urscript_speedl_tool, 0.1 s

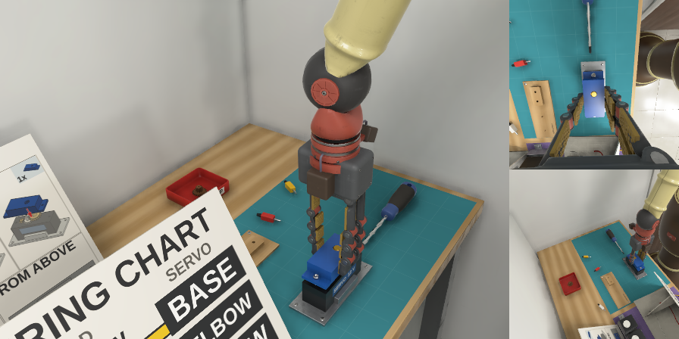R 91 533 582, 2 100 0, 79 -1 -62, 41. Camera 613, -3 55 84, 100 5 0

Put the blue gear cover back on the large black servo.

speedl(in_tool([0.000, -0.001, 0.016, 0.00, 0.00, 0.00]), a=5)
rq_move(194)
